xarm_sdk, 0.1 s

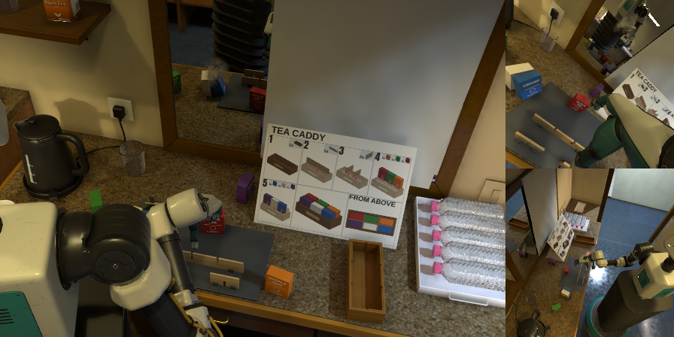R 366 -326 176, 3 -5 -100, 95 -32 4, 96, tips 15 -12 123, 24 105 124, 6 106 125, -10 40 66, -22 39 60. Base. Camera -552 -296 1230, 72 -12 -68, -14 -99 3
arm.set_servo_cartesian([366.5, -326.0, 175.7, 177.4, 2.2, 71.2])
arm.set_gripper_position(850)
arm.move_thumb(15.1, -12.3, 123.0)
arm.move_index(23.7, 105.4, 124.3)
arm.move_middle(6.1, 106.2, 125.3)
arm.move_ring(-10.2, 39.9, 65.9)
arm.move_little(-21.7, 39.0, 60.1)
base.move(0.0, 0.0, 0.0)

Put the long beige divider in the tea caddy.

arm.set_servo_cartesian([368.8, -326.4, 163.4, 179.5, 0.5, 69.8])
arm.move_thumb(14.9, -11.9, 123.1)
arm.move_index(23.1, 105.6, 124.3)
arm.move_middle(5.9, 106.2, 125.3)
arm.move_ring(-10.2, 40.0, 65.8)
arm.move_little(-21.4, 39.0, 60.0)
base.move(0.0, 0.1, 0.0)
